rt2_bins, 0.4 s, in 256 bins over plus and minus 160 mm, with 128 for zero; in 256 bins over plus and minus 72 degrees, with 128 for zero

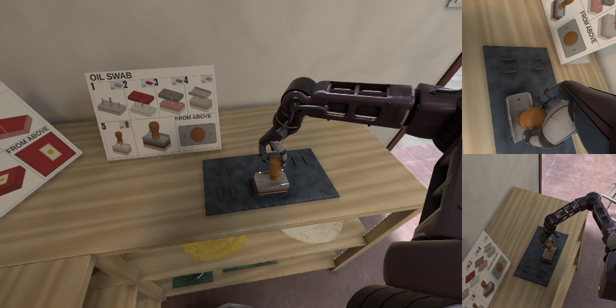R 440 -250 130, -37 -21 -90, 79 45 -43, 34, tips 13 15 104, 20 61 105, 5 62 105, -8 35 48, -18 35 43. Camera 128 -26 542, 66 -20 -72, -29 -96 0

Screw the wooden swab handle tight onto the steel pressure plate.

0 127 129 128 128 128 128 195 127 127 128 128 128 128 128 128 128 128 129 127 128 128 128
